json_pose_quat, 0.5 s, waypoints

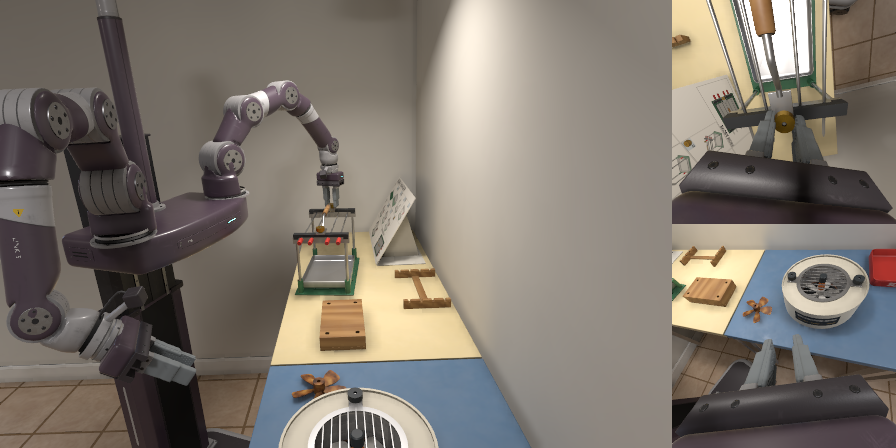R 330 -358 219, 58 49 -64, 65 -76 0, 26. L 230 615 241, 0 1 -100, -100 10 0, 26. Base. Camera 774 -791 631, -34 89 -30, 94 34 -5
{"right": {"position": [0.330, -0.358, 0.219], "rotation": [0.145, -0.851, -0.313, -0.396], "gripper": 0.026}, "left": {"position": [0.230, 0.615, 0.241], "rotation": [0.003, -0.672, 0.741, 0.002], "gripper": 0.026}, "base": [0.000, 0.000, 0.000]}

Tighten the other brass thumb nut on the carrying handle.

{"right": {"position": [0.330, -0.359, 0.219]}, "left": {"position": [0.229, 0.614, 0.240], "rotation": [-0.001, -0.215, 0.977, 0.000], "gripper": 0.000}}
